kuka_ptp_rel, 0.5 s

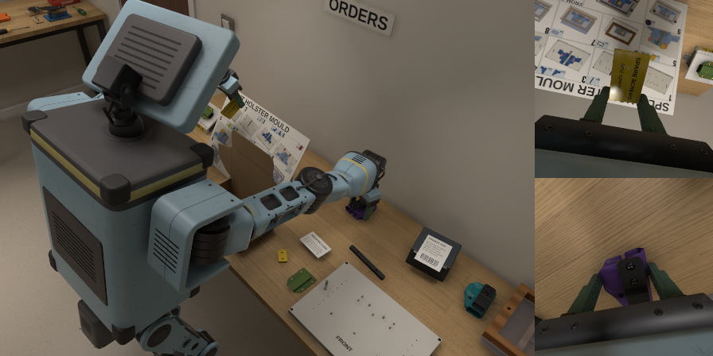R joints 85 11 -73 11 72 -76 24, 640 -316 874, 1 -1 -100, 40 92 0, 73. L joints 87 35 -56 106 61 -101 51, 533 169 1145, 46 -7 -88, 14 99 0, 44. Torso joints 501. Base. Camera -299 -674 1881, 56 47 -68, 66 -75 3

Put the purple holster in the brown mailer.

R: PTP_REL {A1 1.97, A2 9.80, A3 0.72, A4 21.43, A5 -1.08, A6 -8.52, A7 10.64}
R: GRIP(69.0)
L: PTP_REL {A1 0.08, A2 0.10, A3 0.11, A4 0.12, A5 0.07, A6 -0.06, A7 0.00}
L: GRIP(40.0)
